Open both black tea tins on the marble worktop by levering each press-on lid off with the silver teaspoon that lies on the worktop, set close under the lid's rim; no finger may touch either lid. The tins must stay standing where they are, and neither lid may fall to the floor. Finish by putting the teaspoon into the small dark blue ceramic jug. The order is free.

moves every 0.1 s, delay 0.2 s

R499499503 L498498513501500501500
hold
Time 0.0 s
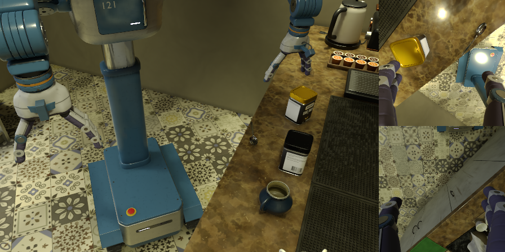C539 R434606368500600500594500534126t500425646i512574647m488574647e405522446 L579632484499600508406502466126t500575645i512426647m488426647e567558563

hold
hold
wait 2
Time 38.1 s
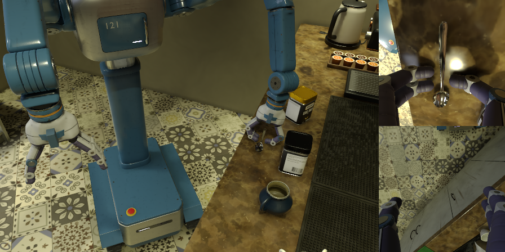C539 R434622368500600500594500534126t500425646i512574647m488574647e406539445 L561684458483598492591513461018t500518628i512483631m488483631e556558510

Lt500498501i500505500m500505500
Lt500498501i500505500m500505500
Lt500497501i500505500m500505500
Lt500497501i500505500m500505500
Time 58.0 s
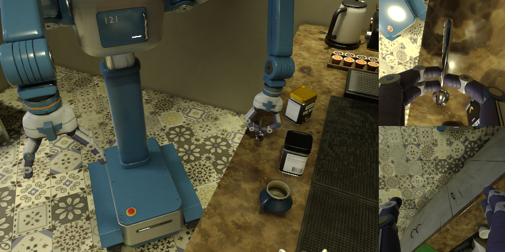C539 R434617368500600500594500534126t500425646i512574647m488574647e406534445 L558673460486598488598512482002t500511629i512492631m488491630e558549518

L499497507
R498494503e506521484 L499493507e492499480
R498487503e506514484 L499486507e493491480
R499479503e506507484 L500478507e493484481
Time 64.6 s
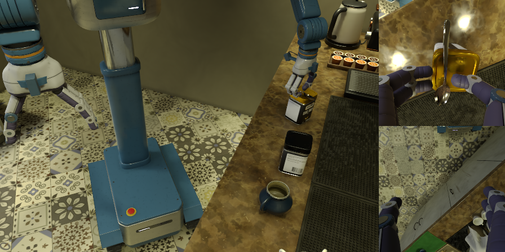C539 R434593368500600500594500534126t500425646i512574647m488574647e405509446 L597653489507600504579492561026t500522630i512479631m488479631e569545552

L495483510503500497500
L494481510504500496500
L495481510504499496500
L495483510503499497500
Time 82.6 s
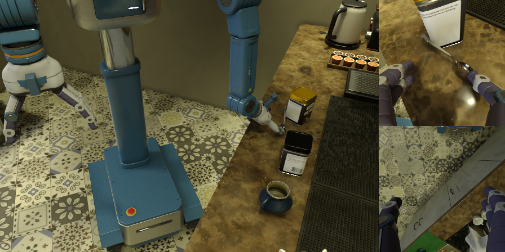C539 R434593368500600500594500534126t500425646i512574647m488574647e405509446 L575677475565565541535522409086t500551646i512449647m488448647e527560473

L498499474501511500500t500504500
L498499478500509500500
L498500483500507500500
L499500492500505500500t500503499
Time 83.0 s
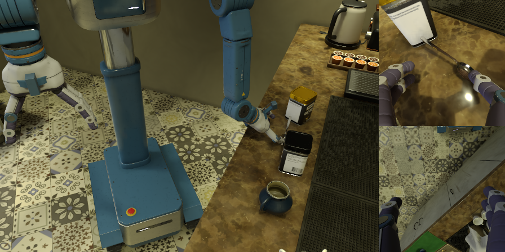C539 R434593368500600500594500534126t500425646i512574647m488574647e405509446 L574677464570565531521522405087t500553646i512449647m488448647e523561471

hold
Lt500503499
hold
L499499502501499500500t500502500
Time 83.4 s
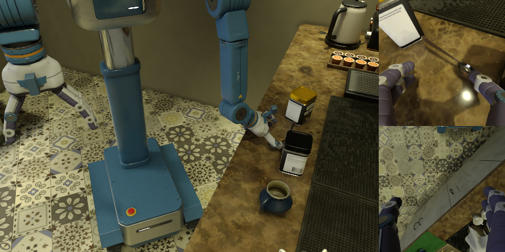C539 R434593368500600500594500534126t500425646i512574647m488574647e405509446 L574677461571565528518521404088t500553645i512449647m488448647e522561470

L497499501501497500500
L494499501500494500500
L490499501500492500500t500501500
L488499500500490500500
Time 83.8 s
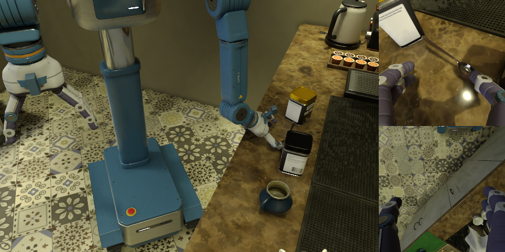C539 R434593368500600500594500534126t500425646i512574647m488574647e405509446 L573677460570565530521522405088t500554645i512449647m488448647e521561470

L486499499500488500500
L484499499500486500500t500499500
L484499500500485500500
L484499500500486500500
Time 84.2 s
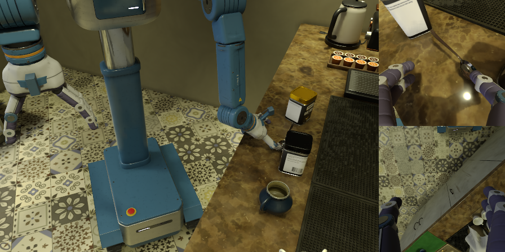C539 R434593368500600500594500534126t500425646i512574647m488574647e405509446 L567677459564565542538521410089t500554645i512449647m488448646e517564469

L484499499500486500500t500498500
L485499499501486501500
L486499500501488501500t500498501
L489498501500491500500
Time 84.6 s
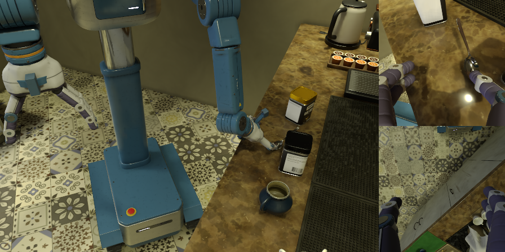C539 R434593368500600500594500534126t500425646i512574647m488574647e405509446 L561677458555565553554521419088t500553645i512449647m488448646e515568468

L494497503500495500500
L498495503
L500492503t500499500
L500489503500500500500
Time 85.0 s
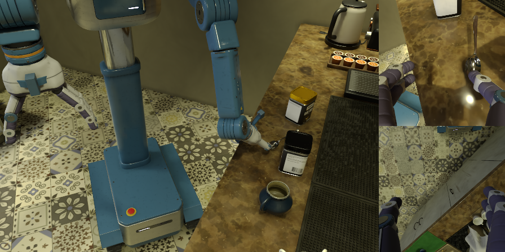C539 R434593368500600500594500534126t500425646i512574647m488574647e405509446 L557677458548565559563522425086t500552646i512449647m488448646e514569468

hold
Lt500501500
hold
hold
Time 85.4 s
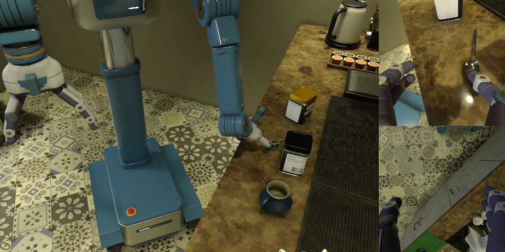C539 R434593368500600500594500534126t500425646i512574647m488574647e405509446 L557675458547565559563522426086t500551646i512449647m488448646e515566468

L497486500t500490496i500511495m500512494
L495474497499499499500t500488493i500511494
L495469497497496498500i500513490m500514490
L497471500494492496500t500494493i500513487m500513488
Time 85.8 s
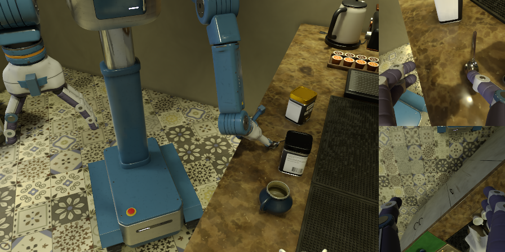C539 R434593368500600500594500534126t500425646i512574647m488574647e405509446 L556670457547565559563521426070t500544643i512457643m488458643e514561467

L502480505488483493500t500489490i500512490m500512490
L507491511482475489500t500490491i500511494m500510494
L510499514479471487500t500492493i500509498m500509498
L511501515479469487500t500496497i500506499m500505500
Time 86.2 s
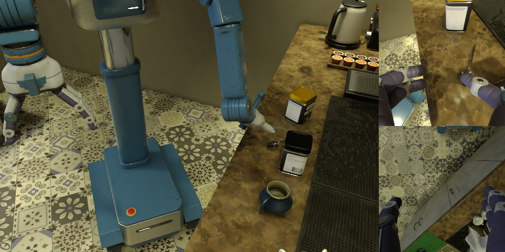C539 R434593368500600500594500534126t500425646i512574647m488574647e405509446 L557662458541570558580503440043t500532633i512471631m488472631e517550469

L511501514480468487500t500497499i500505500m500505500
L510500513480467487500t500495500i500503500
L510500511481467488500t500495499i500501499m500501499
L511500510482466489500t500489496i500506497m500506497
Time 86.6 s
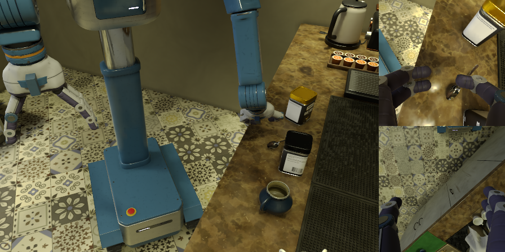C539 R434593368500600500594500534126t500425646i512574647m488574647e405509446 L561663463527582550596472494031t500526629i512478631m488478631e526544474

L511500510482465489500t500499499i500502499m500502499
L510499509483465490500t500494498i500507498m500507498
L510499507484464491500t500503502i500498501m500498501
L511499505485463492500t500501502m500497502
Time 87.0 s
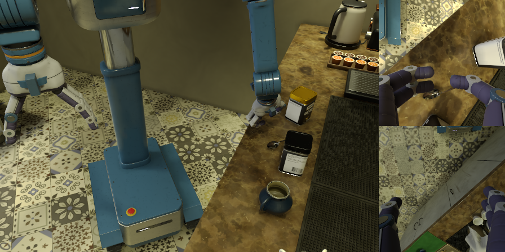C539 R434593368500600500594500534126t500425646i512574647m488574647e405509446 L565664465517591539580464549020t500520627i512483629m488483629e536539481

L512498504486464492500i500496502m500496502
L512498503486463493500
L512498502486462494500
L513498501487462495500
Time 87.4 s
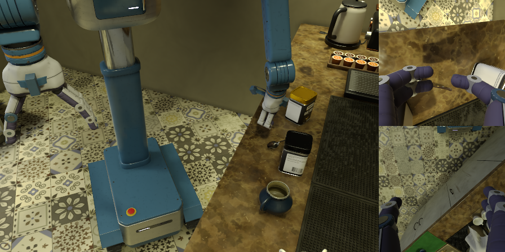C539 R434593368500600500594500534126t500425646i512574647m488574647e405509446 L570664465508596526538473589025t500522629i512480631m488480631e545537490

L513498500488462496500
L514498497489462498500
L514499496489462499500
L513502497489465499500
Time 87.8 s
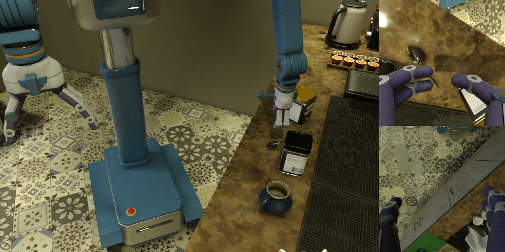C539 R434593368500600500594500534126t500425646i512574647m488574647e405509446 L575664463502599513490488599025t500522629i512479631m488479631e552536498

L509509499492473498500
L506514501495482499500
L503510502498492499500
hold
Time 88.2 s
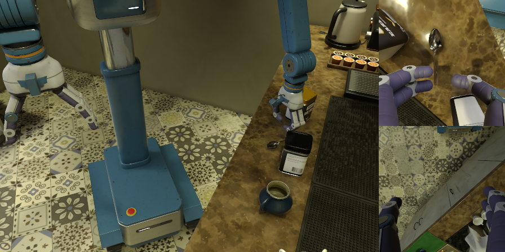C539 R434593368500600500594500534126t500425646i512574647m488574647e405509446 L579669460500600501451499587025t500522629i512479631m488479631e555540501

hold
hold
hold
hold
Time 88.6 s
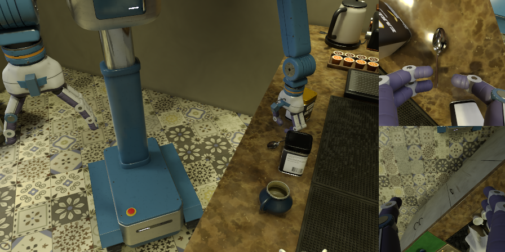C539 R434593368500600500594500534126t500425646i512574647m488574647e405509446 L579670459500600500450500587025t500522629i512479631m488479631e554541500

L500503503499500501500
L500508501497501503500
L501513499496502505500
L502516499496502505500
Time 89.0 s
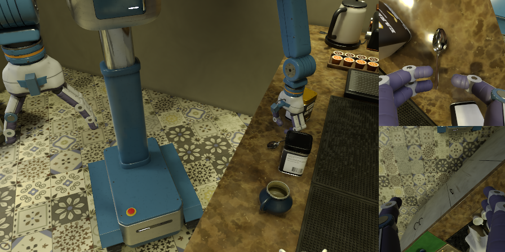C539 R434593368500600500594500534126t500425646i512574647m488574647e405509446 L579673458497600497451501587025t500522629i512479631m488479631e555543500

L501516499496502504500
L500514500497501503500
L500512502
L500509503
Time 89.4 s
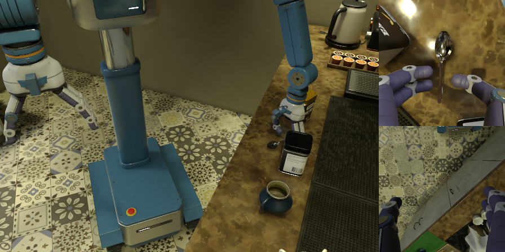C539 R434593368500600500594500534126t500425646i512574647m488574647e405509446 L579680457491599493453502588025t500522629i512479631m488479631e555551497

L500506503
L500504503
hold
L501499504
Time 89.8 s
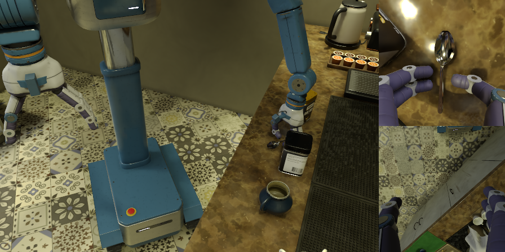C539 R434593368500600500594500534126t500425646i512574647m488574647e405509446 L579683456491599492453502588025t500522629i512479631m488479631e554555496

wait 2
Lt500493500i500505500m500505500
hold
Li500505500m500505500
Lt500497500i500505500m500505500
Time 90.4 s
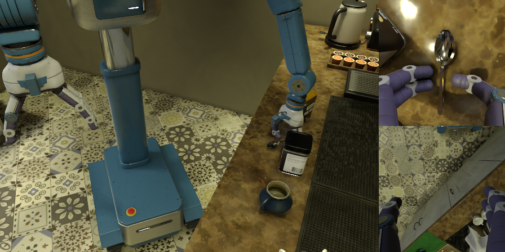C539 R434593368500600500594500534126t500425646i512574647m488574647e405509446 L579684456491599492453502588018t500518630i512482631m488482631e554555496

Lt500498500i500505500m500505500
Lt500498500i500505500m500505500
Lt500497500i500505500m500505500
Lt500496500i500505500m500505500
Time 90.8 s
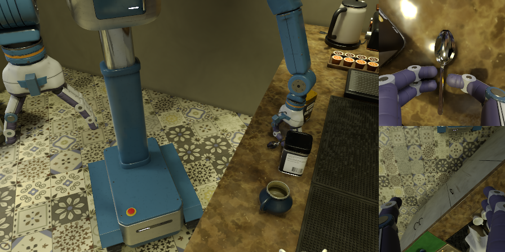C539 R434593368500600500594500534126t500425646i512574647m488574647e405509446 L579684456491599492453502588010t500515630i512487631m488487631e554555496

Lt500496500i500505500m500505500
Lt500496500i500505500m500505500
Lt500500499i500501499m500501499
Lt500499498
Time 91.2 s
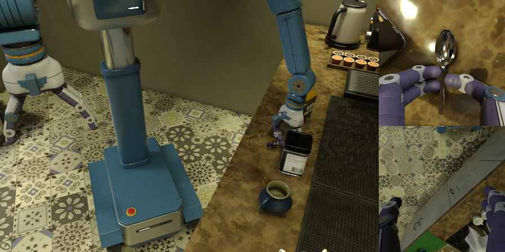C539 R434593368500600500594500534126t500425646i512574647m488574647e405509446 L579684456491599492453502588002t500511630i512492631m488492631e554555496

hold
Lt500497499i500502499m500502499
hold
hold
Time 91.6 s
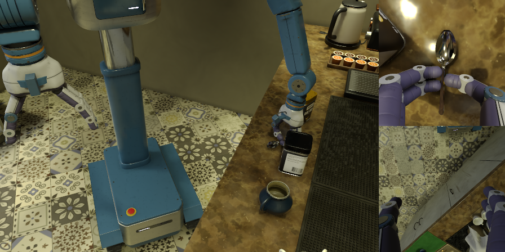C539 R434593368500600500594500534126t500425646i512574647m488574647e405509446 L579684457491599492453502588003t500511629i512492631m488492631e554555496

L500494504
L500491504
L500489503
L501487504
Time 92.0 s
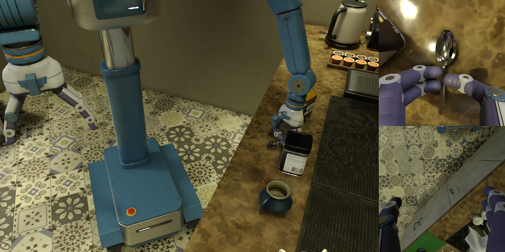C539 R434593368500600500594500534126t500425646i512574647m488574647e405509446 L579682457491599492453502588002t500511630i512492631m488492631e554554496

L501484507t500499499i500502499m500502499
L501480510t500499499
L502477510501496500500
L503474510501492500500i500501500m500501500
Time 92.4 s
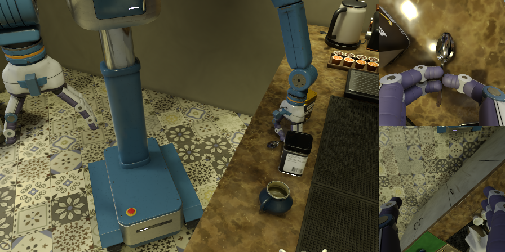C539 R434593368500600500594500534126t500425646i512574647m488574647e405509446 L579677457491599492453503588000t500509629i512494630m488494630e556548500

L503469510501488499500
L503463511502485499500
L504460513502481499500
L505464516502478499500
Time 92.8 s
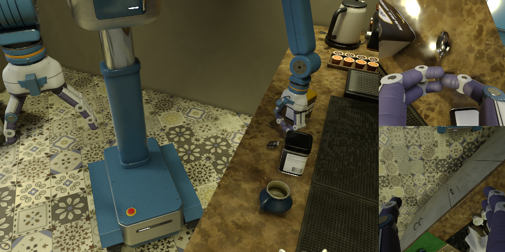C539 R434594368500600500594500534126t500425646i512574647m488574647e405509446 L580666459492599491442503581000t500509628i512495630m488495630e559538509

L505474517502478499500
L503487513502487499500
L501495509
hold
